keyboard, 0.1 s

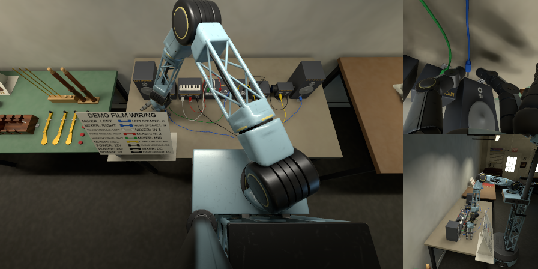R -267 1056 617, -18 93 33, -86 1 -50, 20, tips 0 -23 176, 30 124 157, 0 21 178, -30 125 157. Base. Head 0 69. Camera 1104, 0 93 36, 100 0 0

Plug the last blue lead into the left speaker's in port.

> a1 f6 w4
